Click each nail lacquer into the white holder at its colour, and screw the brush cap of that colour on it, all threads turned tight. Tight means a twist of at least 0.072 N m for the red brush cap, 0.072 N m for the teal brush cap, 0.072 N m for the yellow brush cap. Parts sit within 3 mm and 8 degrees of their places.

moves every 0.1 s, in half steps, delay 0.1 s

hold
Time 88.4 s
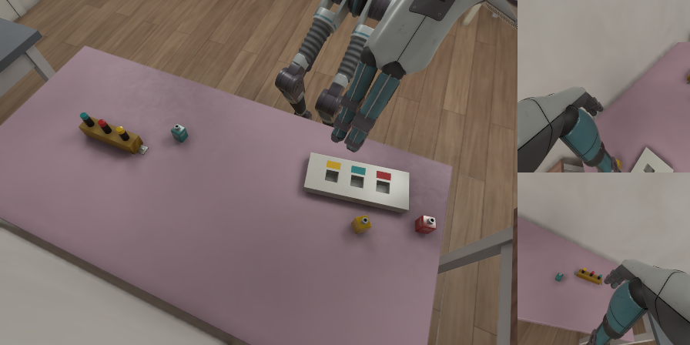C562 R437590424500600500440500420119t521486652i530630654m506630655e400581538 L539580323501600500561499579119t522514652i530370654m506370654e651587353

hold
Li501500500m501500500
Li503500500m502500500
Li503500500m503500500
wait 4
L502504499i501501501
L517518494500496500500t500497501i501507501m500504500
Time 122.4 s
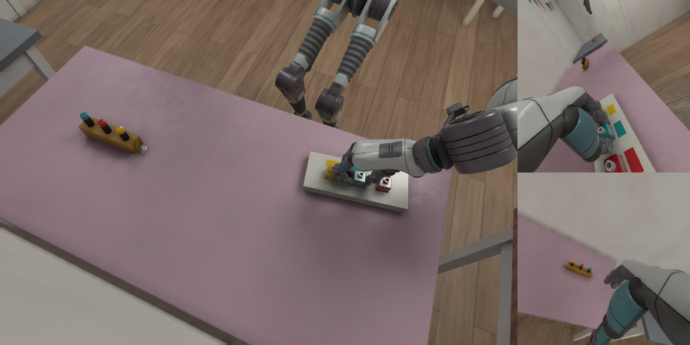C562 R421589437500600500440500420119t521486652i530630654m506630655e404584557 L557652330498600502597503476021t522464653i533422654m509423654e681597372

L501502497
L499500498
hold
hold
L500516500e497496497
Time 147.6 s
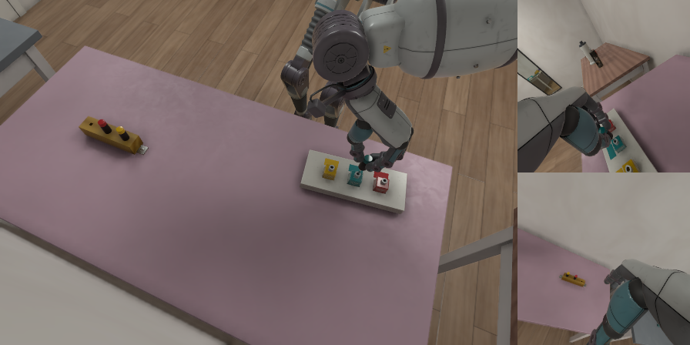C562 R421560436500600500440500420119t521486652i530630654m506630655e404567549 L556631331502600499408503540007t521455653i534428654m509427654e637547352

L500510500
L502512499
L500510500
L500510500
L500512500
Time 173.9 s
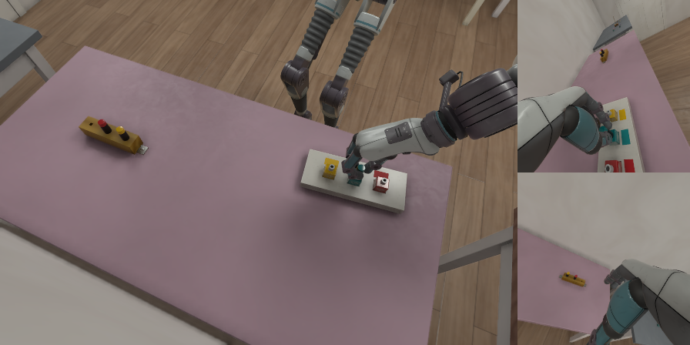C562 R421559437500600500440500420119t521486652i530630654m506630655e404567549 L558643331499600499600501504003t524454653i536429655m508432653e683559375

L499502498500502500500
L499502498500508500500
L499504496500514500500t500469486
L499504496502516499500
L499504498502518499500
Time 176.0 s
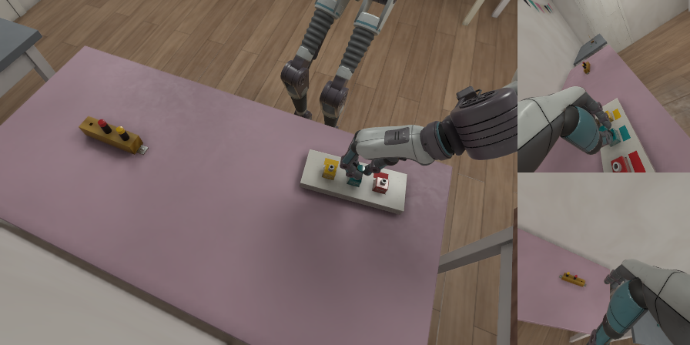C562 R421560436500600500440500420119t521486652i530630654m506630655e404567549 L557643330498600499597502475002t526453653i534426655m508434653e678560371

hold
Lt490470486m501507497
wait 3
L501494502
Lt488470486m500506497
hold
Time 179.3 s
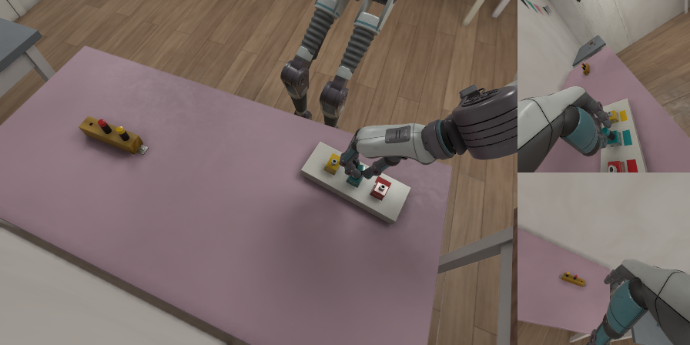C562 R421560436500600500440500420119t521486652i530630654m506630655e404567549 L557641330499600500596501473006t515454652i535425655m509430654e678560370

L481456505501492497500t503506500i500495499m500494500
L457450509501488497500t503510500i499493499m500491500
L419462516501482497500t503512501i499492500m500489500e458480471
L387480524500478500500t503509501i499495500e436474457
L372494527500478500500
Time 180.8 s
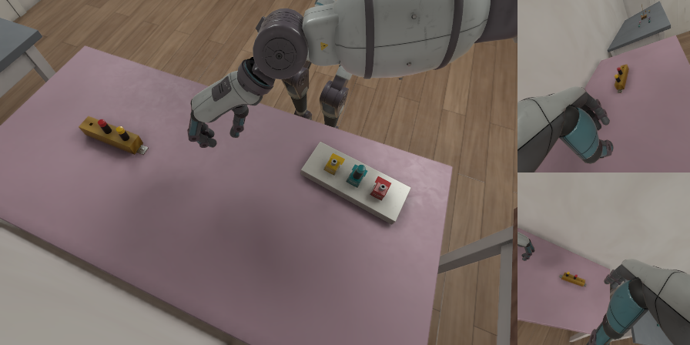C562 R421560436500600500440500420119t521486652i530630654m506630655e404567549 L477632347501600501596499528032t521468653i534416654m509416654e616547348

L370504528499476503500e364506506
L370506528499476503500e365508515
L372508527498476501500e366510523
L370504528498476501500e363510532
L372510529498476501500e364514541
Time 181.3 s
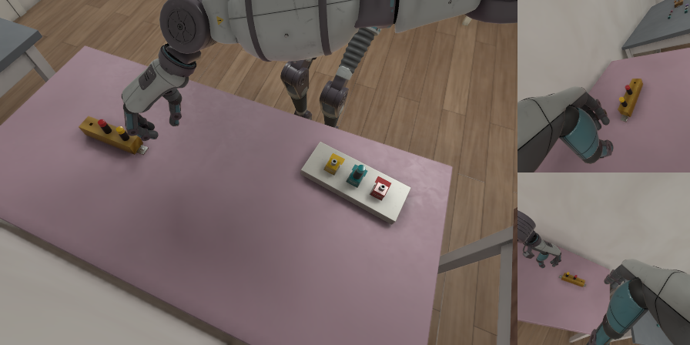C562 R421559436500600500440500420119t521486652i530630654m506630655e404567549 L443632354501600501588499548032t521468653i534416654m509416654e580548351

L385508524498478501500e380514543
L405512519498482501500e400514542
L433510514498486501500
L458510509498492501500
L480510503498496501500
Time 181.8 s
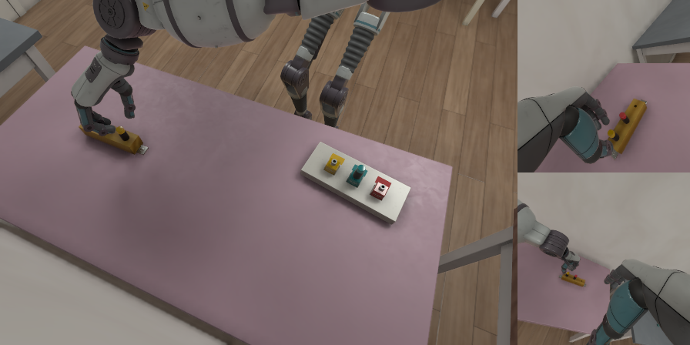C562 R421560437500600500440500420119t521486652i530630654m506630655e404567549 L417634360501600501578498562032t521468653i534416654m509416654e551551361

L492506501499498503500
L497502499
L499502498
hold
hold
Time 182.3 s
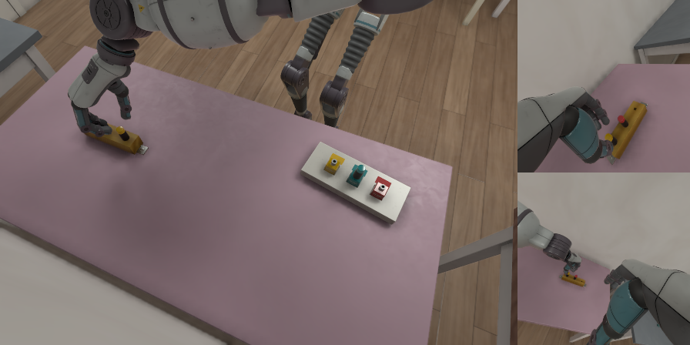C562 R421560436500600500440500420119t521486652i530630654m506630655e404567549 L415636360500600501578499563032t521468653i534416654m509416654e548553363

hold
hold
hold
L501502497
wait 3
L503516497t500496500i500502500m500502500
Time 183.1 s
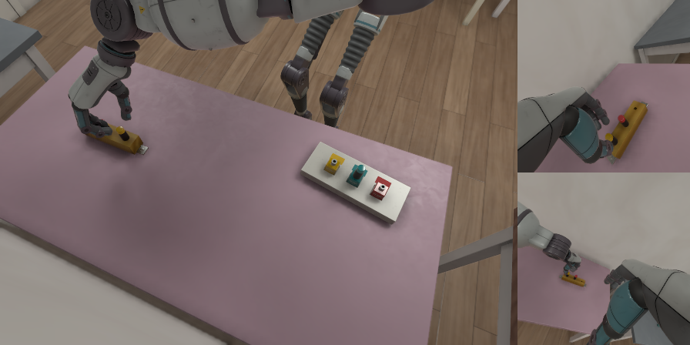C562 R421560436500600500440500420119t521486652i530630654m506630655e404567549 L416636359500600501578500563032t521468653i534416654m509416654e548553362

L505532496498500501500t500494500i500505500m500504500
L505540496
L502532499t500496500i500505500m500504500
L502520499t500496500i500505500m500504500
L500508500i500505500m500504500e496498501
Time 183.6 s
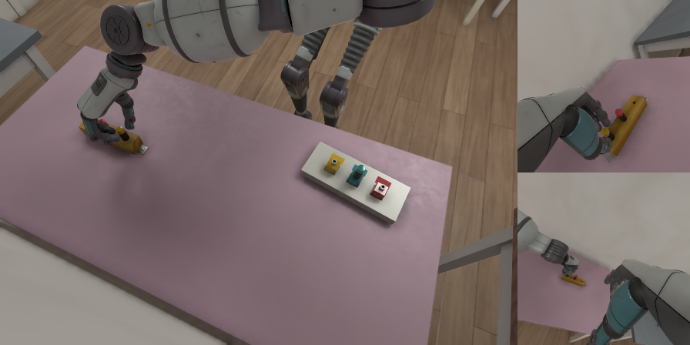C562 R421560436500600500440500420119t521486652i530630654m506630655e404567549 L416643359500600500578500563020t521462653i534422655m509421654e548557362

Lt500496500i500505500m500504500
Lt500496500i500505500m500504500
Lt500496500i500505500m500504500
Lt500501500i499500500m500504500
Li499499499m500504500
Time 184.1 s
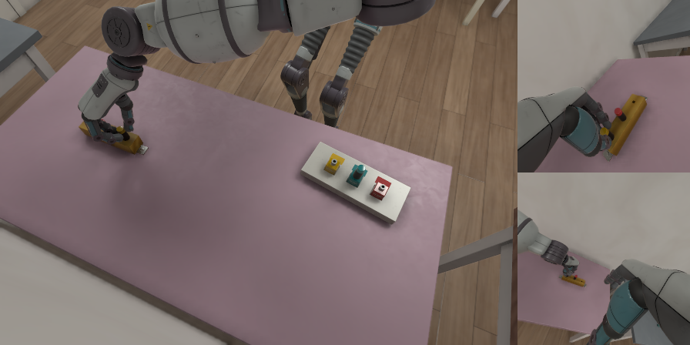C562 R421560436500600500440500420119t521486652i530630654m506630655e404567549 L416644359500600500578500563011t521458654i534427655m509427654e548557362

Lm500504500
Lm500504500
Lt501498500m501500500
Lt501493498i500502499m500501499
Lt501489497i500503499m500502498
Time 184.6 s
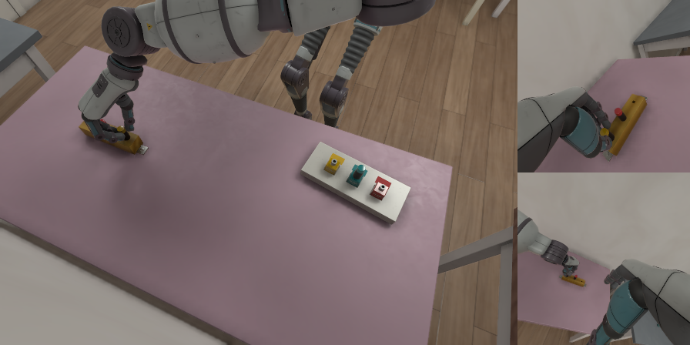C562 R421560436500600500440500420119t521486652i530630654m506630655e404567549 L416644359500600500578500563011t521460654i533426654m509431655e548557362

Li500504499m499504498
Lt500490497i499505499m500505498
Lt501489497i499507498
Lm500505498
Lt501489497
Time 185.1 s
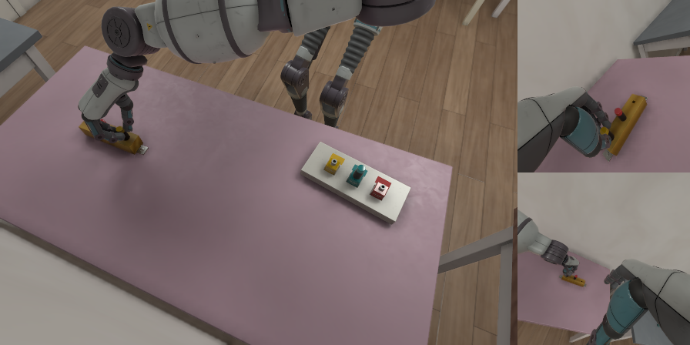C562 R421560436500600500440500420119t521486652i530630654m506630655e404567549 L416644359500600500578500563007t521456653i534427654m509432654e548557362

L500498500
L500486500
L502468499500498500500
L512448498500494500500
L528440496502486499500e524456491
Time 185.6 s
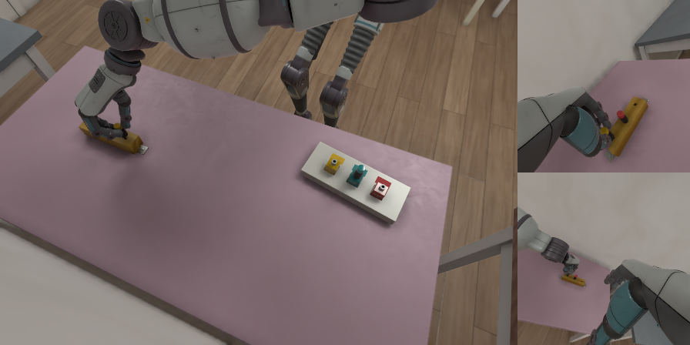C562 R421560436500600500440500420119t521486652i530630654m506630655e404568549 L417639359500600500577500564007t521456653i534427654m509432654e549555362

L565452491502470499500e544452482
L601472485499456498500t501488497i498507498e559464475
L623494481501450497500t501486496i498508498m499506497e568478471
L622492479501448497500t502484495i498509497m499507497e566474476
L623498481501446497500e565480479
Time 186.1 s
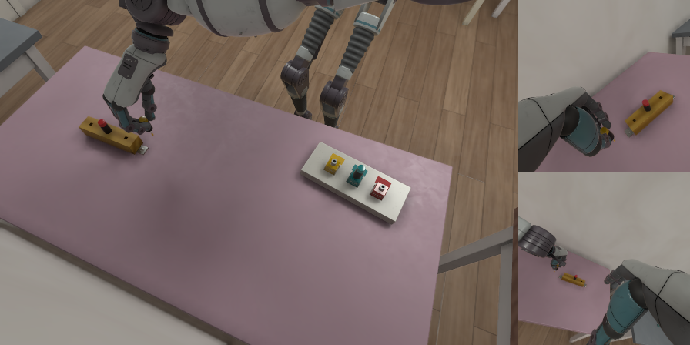C562 R421560436500600500440500420119t521486652i530630654m506630655e404567549 L439630355499600500551500586006t521456653i534427655m509432654e562546357

L622498484501446497500t502483494i498511496m500508496e562484482
L621498482501448496500m500507497e558492483
L620496480501448496500e558492485
L625502482501448496500e561496487
L622492479499446498500e564490488
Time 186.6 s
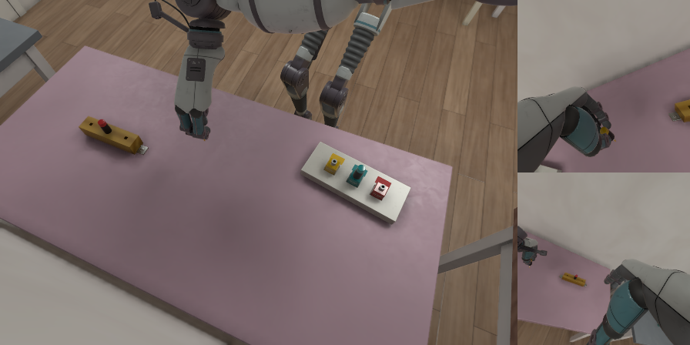C562 R421560436500600500440500420119t521486652i530630654m506630655e404568549 L471630351499600500506500600005t521456653i534427654m509432654e579543351

L623496481501446497500e564498490
L624500483502446495500e566502489
L621496482501448496500e568502493
L623500481501448496500e572504493
L622498479501446497500e575506496
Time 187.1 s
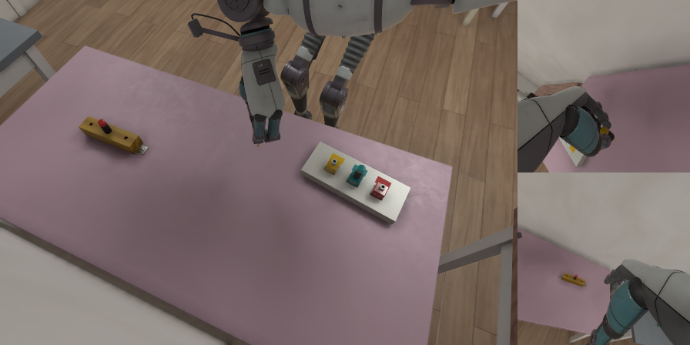C562 R421560436500600500440500420119t521486652i530630654m506630655e404568549 L504628346499600499459500591005t521456653i534427654m509432654e599542348

L623498481501446497500e578504498
Re500500500 L623498481501448497500e575480507
L621500482503448497500e574478510
L603502484503454497500
L581508488501464497500
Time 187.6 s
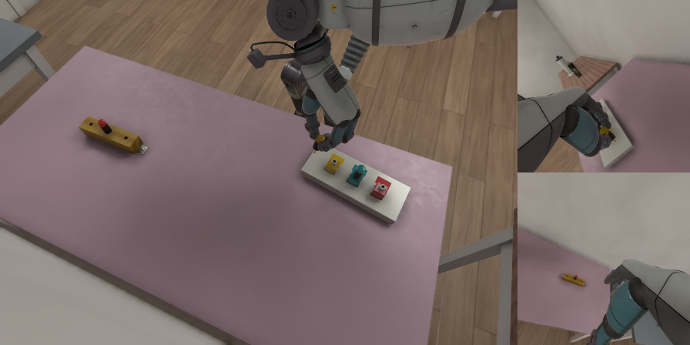C562 R421560437500600500440500420119t521486652i530630654m506630655e404567549 L536627341499600500421499562005t521456653i534427654m509432654e620540349

L548516491501478497500
L522518496501490497500
L504512499
L500506500
L500500500499500498500
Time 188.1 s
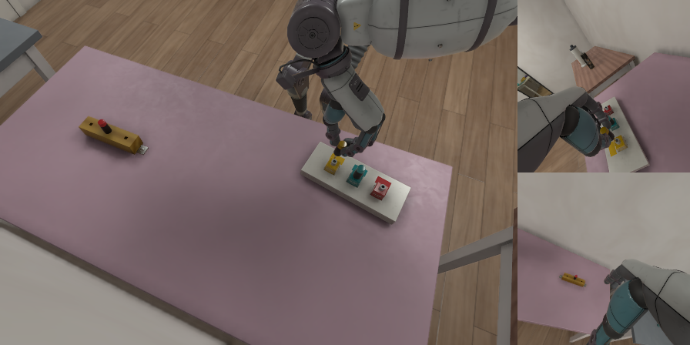C562 R421560436500600500440500420119t521486652i530630654m506630655e404567549 L544630339500600500414500551005t521456653i534427654m509432654e628543350

hold
L500500500
hold
hold
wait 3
L496504501496500495500
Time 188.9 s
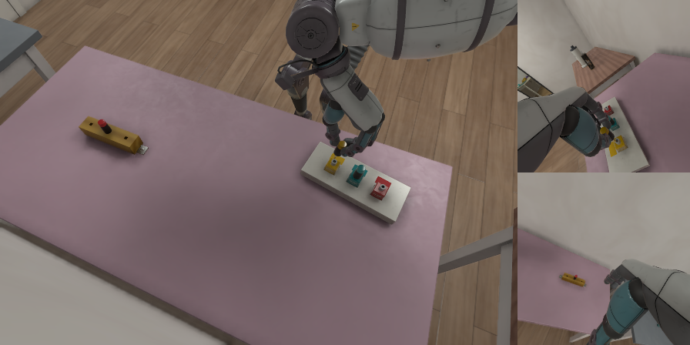C562 R421560436500600500440500420119t521486652i530630654m506630655e404567549 L545630340500600500414500551005t521456653i534427654m509432654e628543350

L494506502492500490500
L494510502493500492500
L498510501
L500510500e494496500
L502510499
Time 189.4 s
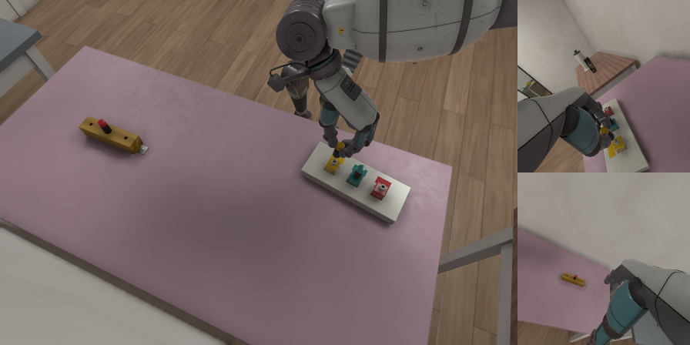C562 R421560436500600500440500420119t521486652i530630654m506630655e404567549 L544632340505600496414507550005t521456653i534427654m509432654e623544349

L500510500
L500512500t503484495i498511496
L500512500
L500512500t503486496i498510497m499506498
L500512500t502489497i498509497m499504498
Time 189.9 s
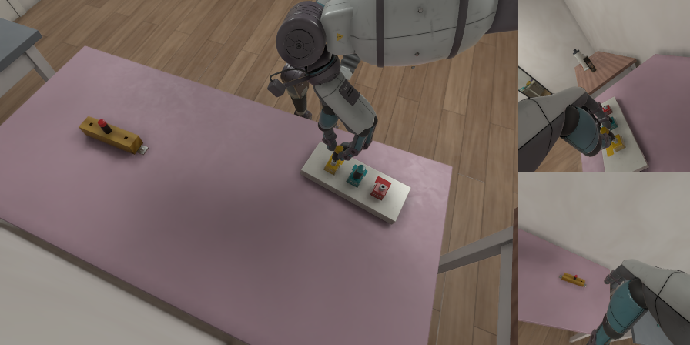C562 R421560436500600500440500420119t521486652i530630654m506630655e404568549 L544635340505600496414507550005t522456653i534427654m509433654e622544349

L500512500
L500512500
L500512500i498508497
L500512500
L500512500
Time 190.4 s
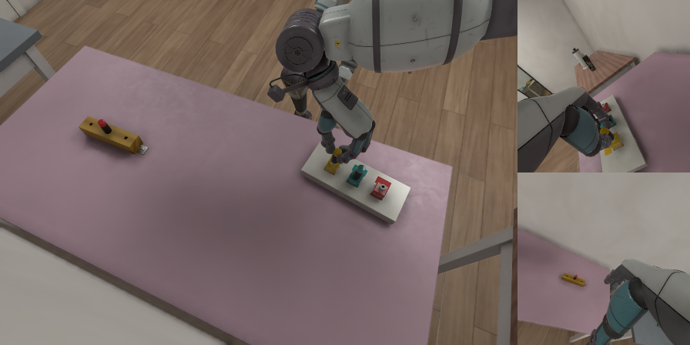C562 R421560436500600500440500420119t521486652i530630654m506630655e404568549 L544638340505600496414507550006t521457653i534428654m508433653e622546349

L500510500
L500510500m500503499
L500506500
Lt502487497i498509497
Lt502486496i498510497m500505498
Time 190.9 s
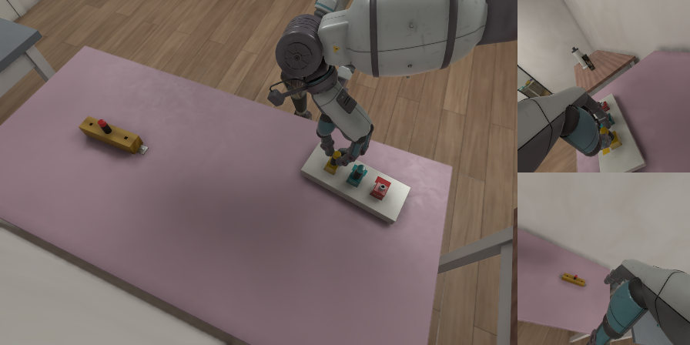C562 R421560437500600500440500420119t521486652i530630654m506630655e404568549 L544641340505600496414507550006t521456653i534427654m509433654e622547348

Lt502484495i498511496
L500504500500502500500t502483494i498512495m500506497
L500504500500512500500
L500504500500524500500i497512496
L502504499500544500500e525486506
L502504499500564500500
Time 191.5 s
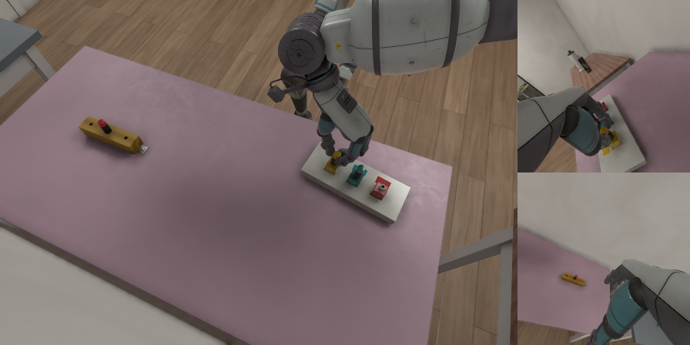C562 R421560437500600500440500420119t521486652i530630654m506630655e404568549 L544641340505600495418507557005t521455653i534427654m509433654e623547349

L504504499498584501500e572486517
L504502499498596501500
L503502497500602500500e618498534
L503502497500604500500e631504544
L503502497499604503500
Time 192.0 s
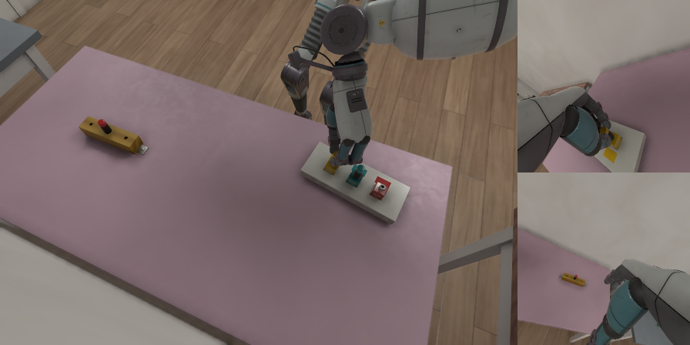C562 R421560437500600500440500420119t521486652i530630654m506630655e404568549 L545641339501600494480506598005t521456653i534427654m509433653e643544354

L503502497499602503500e632524561
L503502497501594502500
L503502497501584502500e581512547
L501502497501574504500
L499502498501560504500
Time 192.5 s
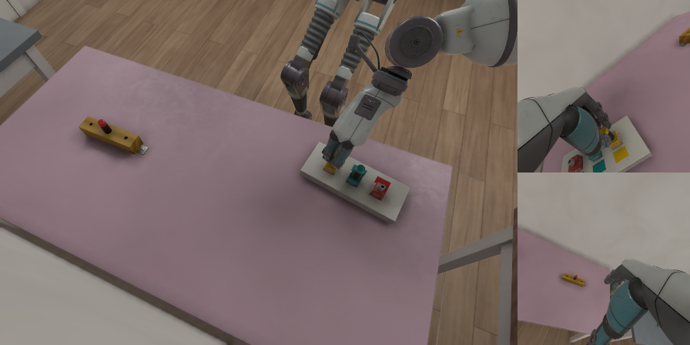C562 R421559437500600500440500420119t521486652i530630654m506630655e404567549 L545641339497600496562505578005t521456653i534427655m509433654e672547367

L499502498501550502500
L499502498501546502500
L499502498501544502500
L499502498500544500500e497494499
L499502496500542500500e494508496
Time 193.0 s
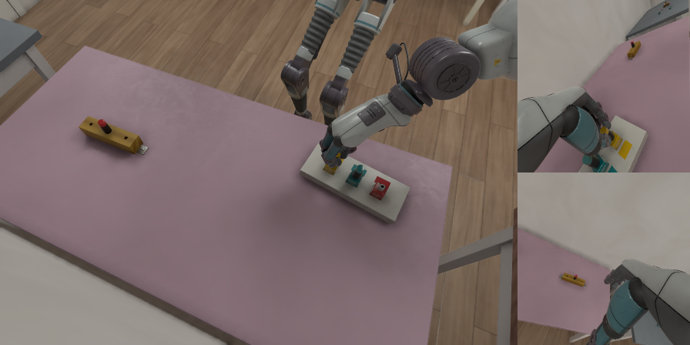C562 R421560436500600500440500420119t521486652i530630654m506630655e404567549 L545641339494600498591506540005t521456653i534427655m509433653e676546370

L499502496500542500500e494520494
L499502496500542500500i498513495m499505498e493524492
L499502496502544499500e491530488
L499502496502550499500
L499502496500558500500
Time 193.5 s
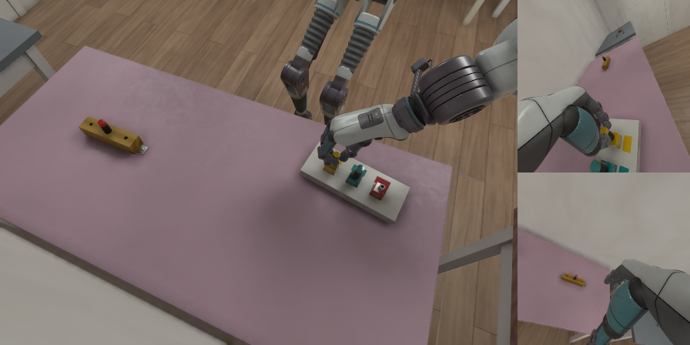C562 R421559437500600500440500420119t521486652i530630654m506630655e404568549 L544641338494600501600506502005t521456653i534428654m508433654e675551369

L497502499500562500500
L497502499501572497500
L497502499501586497500e417504453
Re501498502 L496502499501586497500
L496502499501572497500
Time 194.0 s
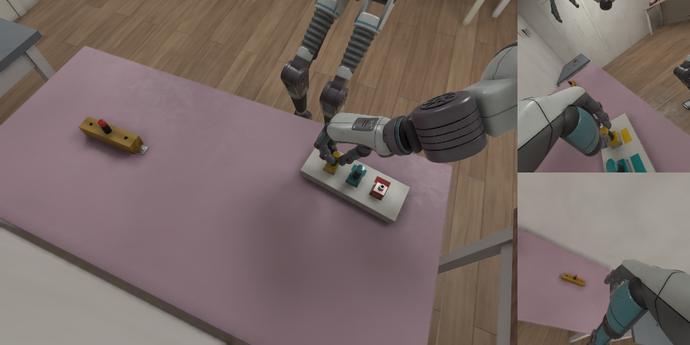C562 R421559437500600500440500420119t521486652i530630654m506630655e404568549 L544641338495600504582506443004t521455653i534428654m508434654e662554361

L496502501501548497500
hold
hold
hold
Lt504484495m500504498
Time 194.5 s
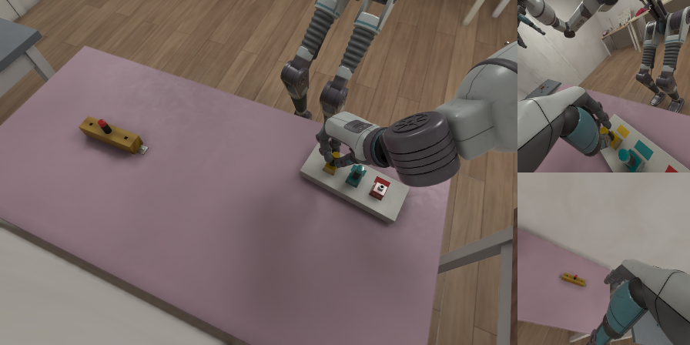C562 R421560436500600500440500420119t521486652i530630654m506630655e404567549 L543641338497600506556507417004t520456653i534428654m508434654e651553355

Lt502492498i498506498m500502499
L501502502499496498500t499500500i500499500m499500500
Lt500501500m500499500
Li500499500
L503502501502496499500i500499500m500498500
L503502501500488500500t500501500i500498500m500498500
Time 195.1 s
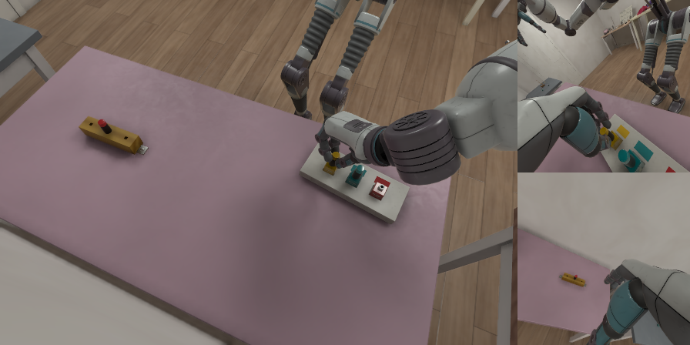C562 R421560437500600500440500420119t521486652i530630654m506630655e404567549 L543641338497600506558506419008t520458653i534426654m508433653e651553356

L503502501499470498500t501505500i500494500m500493501
L503500503497448499500t501508500i500492500m501486501
L505498502497432497500t501505500i499495500m501486501
L503498503497422497500t501501500i499499500m501494500e570492536
L501498504495424498500i500502500m501500500
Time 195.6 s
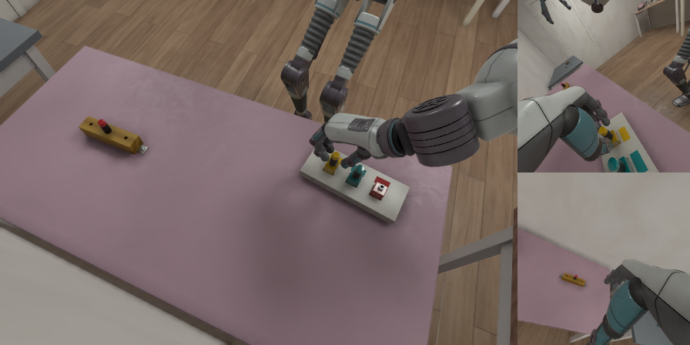C562 R421560436500600500440500420119t521486652i530630654m506630655e404567549 L544642338499600503586503449026t521465653i534419654m509418654e661554360

L501498504496434499500m500502500
Re500498500 L499498503497442499500i500501500e536488523
L499498503499444498500
L499498503500444500500
L501500504498446501500e526516514
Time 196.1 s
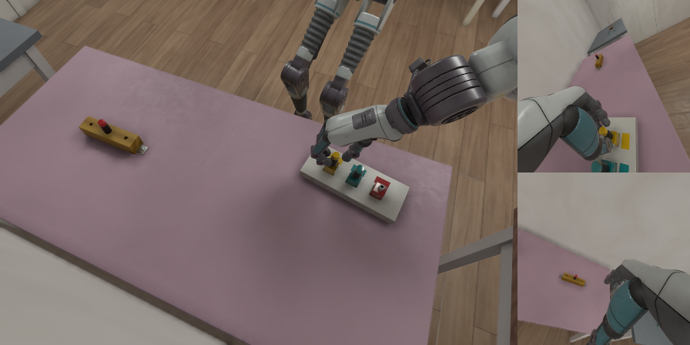C562 R421560436500600500440500420119t521486652i530630654m506630655e404567549 L544642339501600501600499504023t521464653i534421654m509420654e672551367

L501498502498446501500
L501500502500446500500
L498498501498444501500
L498500501497440499500
L498500501498438501500
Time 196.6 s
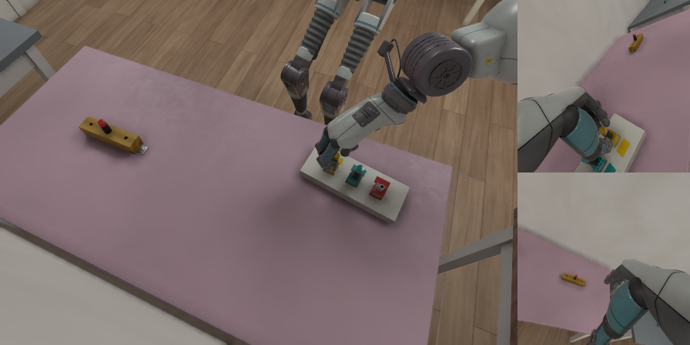C562 R421560436500600500440500420119t521486652i530630654m506630655e404567549 L544642339501600500585499553023t522464653i534421654m509420654e676554369

L498498501498430501500
L499500503500422500500e451492469
L499502503499414498500
L498500501499406498500
L497502503499400498500e389490446
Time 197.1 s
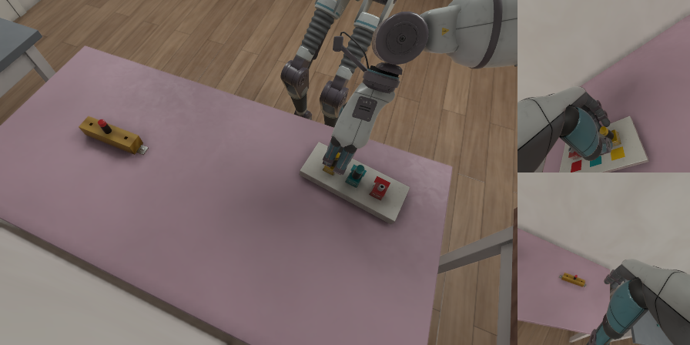C562 R421559436500600500440500420119t521486652i530630654m506630655e404567549 L544641339500600500530500595023t522464653i534421654m509420654e666553363

L496502501501396497500
L496502501501396496500e375498454
L499502503501398496500
L499502503501404496500e399512473
L499502503502420495500
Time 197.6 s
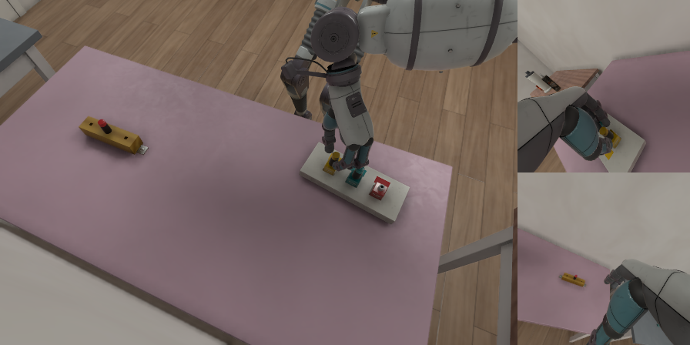C562 R421560436500600500440500420119t521486652i530630654m506630655e404567549 L544641339498600499442499581023t522464653i534421654m509420654e640554352

L499500503502444495500
hold
L501500502501492497500
hold
hold
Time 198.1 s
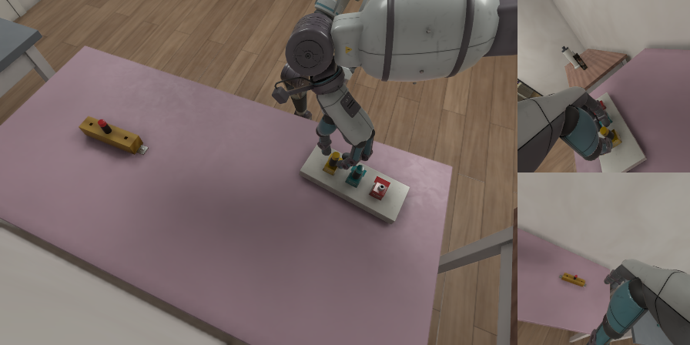C562 R421560436500600500440500420119t521486652i530630654m506630655e404567549 L544641339500600500418500557023t522464653i534421654m509420654e629556349

L499502498500504500500t500498500i500502500m500503500
L499502496t500496500i500504500m500505500
L499500498500504500500t500496500m500505500
L498498501500504500500t500496500i500504500m500505500
L500500500500508500500t500496500i500504500m500505500
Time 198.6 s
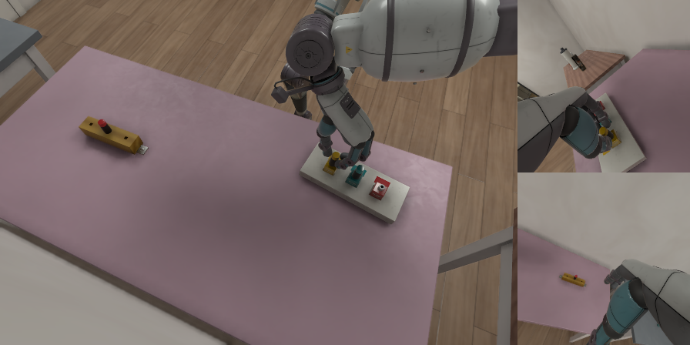C562 R421560436500600500440500420119t521486652i530630654m506630655e404567549 L543642339500600500419501559015t522460653i534424654m509425654e629556349

L500500500500514500500t500496500i500504500m500505500e507490502
L500500500500534500500t500501500i500499500m500505500
L501500502500558500500t500497499i499502499m500501499
L503502501500580500500t500490497i499505498m500504497e570486517
L502502499500592500500t501483494i498509497m500506496
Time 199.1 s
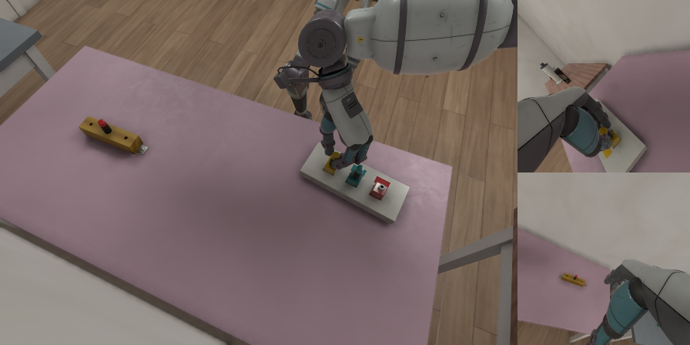C562 R421560436500600500440500420119t521486652i530630654m506630655e404567549 L544642339501600500443500582010t522457653i534426654m509429655e634554350

L502500499501600502500t502482494i498510497m499508496e607492536
L504500499499602503500
L504500499499602503500
L504500499501598502500i499509497m500507497e608508552
L504500499501590504500
